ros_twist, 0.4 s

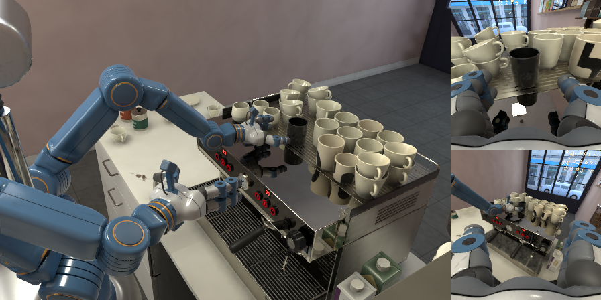R 288 -245 611, 87 48 -8, 49 -87 7, 115, tips 0 -72 116, 15 70 117, -15 70 117. L 715 68 443, 98 -18 -12, -18 -98 0, 91, tips 0 57 116, 15 -57 117, -15 -57 117. Camera 5 -803 1092, 43 72 -54, 86 -51 1

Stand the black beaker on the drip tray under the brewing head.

right_twist: {linear: {x: 0.000, y: 0.000, z: 0.000}, angular: {x: 0.00, y: 0.00, z: 0.00}}
right_gripper: {position: 0.115}
right_thumb: {thumb_x: 0.000, thumb_y: 0.000, thumb_z: 0.000}
right_index: {index_x: 0.000, index_y: 0.000, index_z: 0.000}
right_middle: {middle_x: 0.000, middle_y: 0.000, middle_z: 0.000}
left_twist: {linear: {x: 0.030, y: -0.004, z: -0.003}, angular: {x: 0.00, y: 0.00, z: 0.00}}
left_gripper: {position: 0.089}
left_thumb: {thumb_x: 0.000, thumb_y: -0.004, thumb_z: 0.001}
left_index: {index_x: 0.000, index_y: 0.007, index_z: 0.002}
left_middle: {middle_x: 0.000, middle_y: 0.007, middle_z: 0.002}
